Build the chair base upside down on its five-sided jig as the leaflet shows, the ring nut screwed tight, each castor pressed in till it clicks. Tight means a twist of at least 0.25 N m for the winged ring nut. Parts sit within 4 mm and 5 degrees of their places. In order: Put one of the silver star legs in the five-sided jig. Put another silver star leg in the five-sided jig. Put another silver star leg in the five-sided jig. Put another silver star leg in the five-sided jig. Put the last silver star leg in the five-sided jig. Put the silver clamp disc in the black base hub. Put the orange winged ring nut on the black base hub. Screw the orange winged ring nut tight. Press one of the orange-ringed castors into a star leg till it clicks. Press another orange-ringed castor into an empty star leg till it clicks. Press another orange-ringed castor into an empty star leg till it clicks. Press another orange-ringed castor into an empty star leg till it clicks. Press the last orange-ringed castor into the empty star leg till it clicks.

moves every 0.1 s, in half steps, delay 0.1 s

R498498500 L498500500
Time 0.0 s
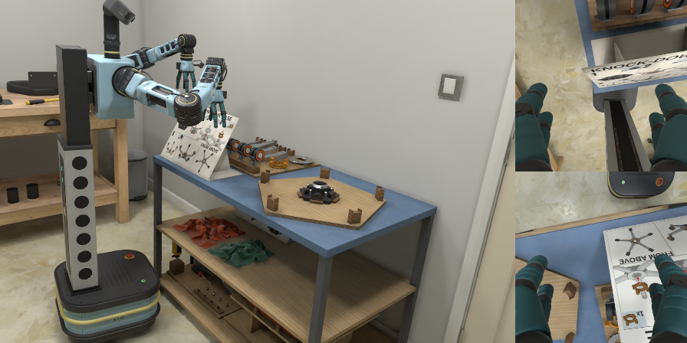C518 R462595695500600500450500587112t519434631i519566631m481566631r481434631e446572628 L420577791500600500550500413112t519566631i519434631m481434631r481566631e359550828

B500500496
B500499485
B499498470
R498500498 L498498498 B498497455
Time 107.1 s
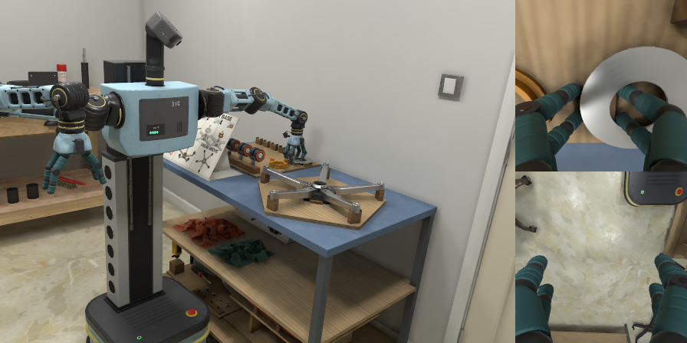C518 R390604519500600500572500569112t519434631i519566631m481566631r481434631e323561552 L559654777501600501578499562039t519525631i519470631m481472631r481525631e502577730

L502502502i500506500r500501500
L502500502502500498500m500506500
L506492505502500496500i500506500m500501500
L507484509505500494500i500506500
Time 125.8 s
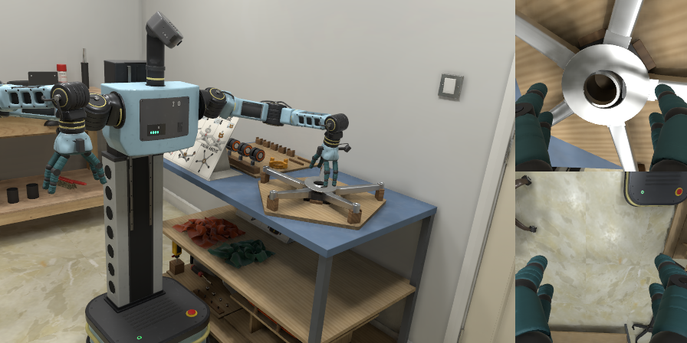C518 R391604519500600500572500569112t519434631i519566631m481566631r481434631e323561552 L575632660492597523533524409112t518566631i519434631m481434631r481566631e525584701

hold
L500494502
L500488500
L500484498
L500486496
L501498492
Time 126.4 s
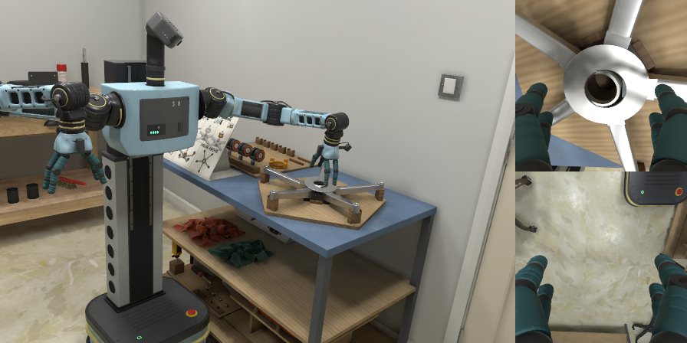C518 R391604519500600500572500569112t519434631i519566631m481566631r481434631e323561552 L575631659492597523533524409112t518566631i519434631m481434631r481566631e525584700

L501510492
L501526492
L501536494
L500540498
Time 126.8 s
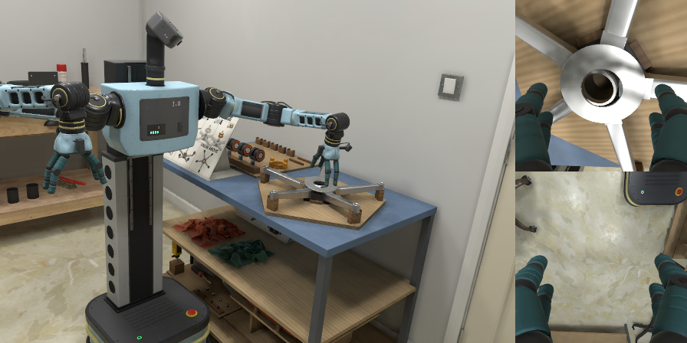C518 R390604519500600500572500569112t519434631i519566631m481566631r481434631e323561552 L575632658492597523533524409112t518566631i519434631m481434631r481566631e525585699

L498536502
L497528508
L495518510
L495510514
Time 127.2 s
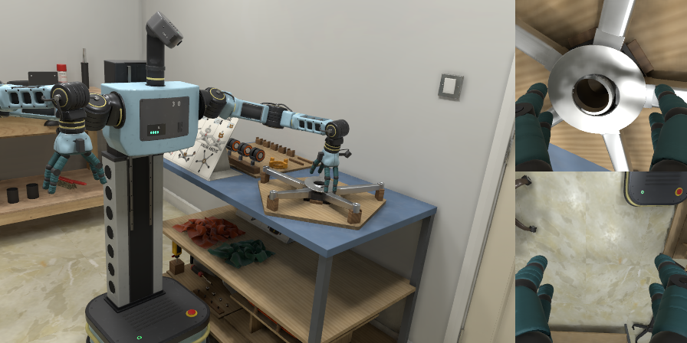C518 R391604519500600500572500569112t519434631i519566631m481566631r481434631e323561552 L575638658492597523533524409112t518566631i519434631m481434631r481566631e525586699

L493504515
hold
L495494510
L498488504
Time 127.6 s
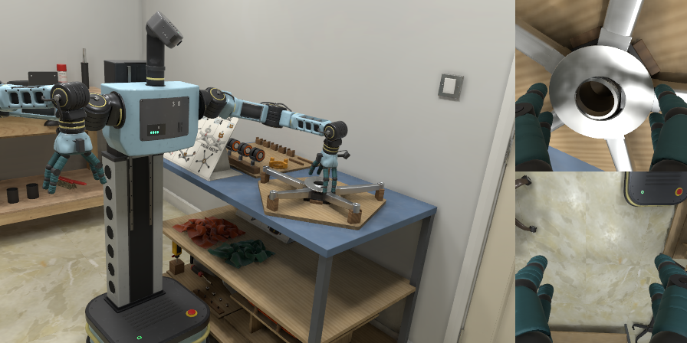C518 R390604519500600500572500569112t519434631i519566631m481566631r481434631e323561552 L575639660492597523533524409112t518566631i519434631m481434631r481566631e524586701

L498478500
L500470496
L500466496
L500468498
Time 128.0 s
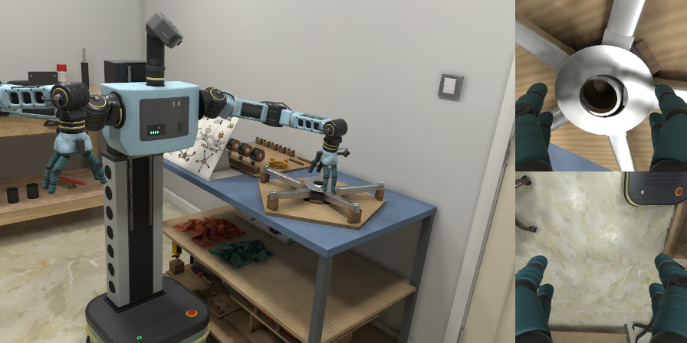C518 R391604519500600500572500569112t519434631i519566631m481566631r481434631e323561552 L574636660492597523533524409112t518566631i519434631m481434631r481566631e524585701

L500476500
L498484500
hold
hold
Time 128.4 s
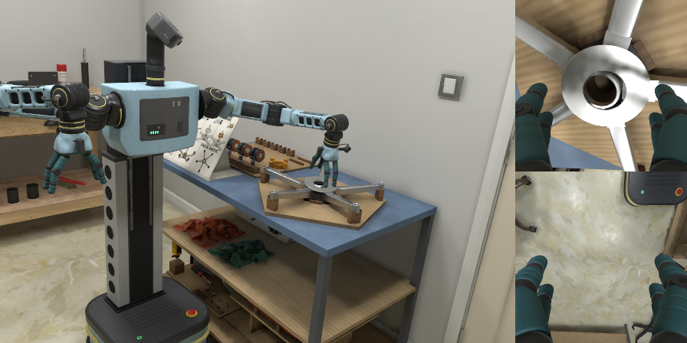C518 R391604519500600500572500569112t519434631i519566631m481566631r481434631e323561552 L575632660492597523533524409112t518566631i519434631m481434631r481566631e525584701

hold
hold
L500494500500496500500
L502488496498488500500t500495500i500505500m500505500r500495500
L505486488496468498500
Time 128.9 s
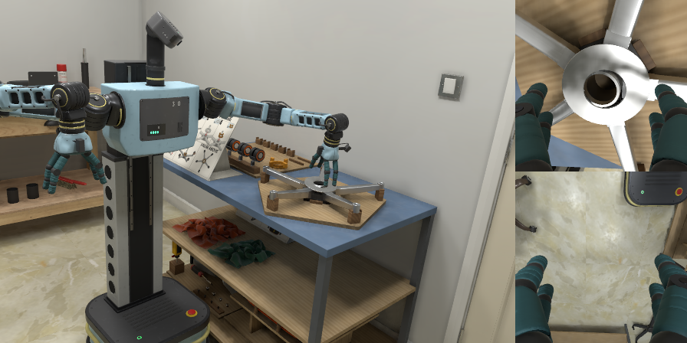C518 R391604519500600500572500569112t519434631i519566631m481566631r481434631e323561552 L575632659491597523534524409112t518566631i519434631m481434631r481566631e525584701

L510490479492444495500t500490500i500510500m500510500r500490500
L513498467489416493500t500490500i500511500m500511500r500489500
L516508457487394489500t500495501i500509502m500509502r500491502
L518512451487382487500t500498499i500502499m500502499r500498499
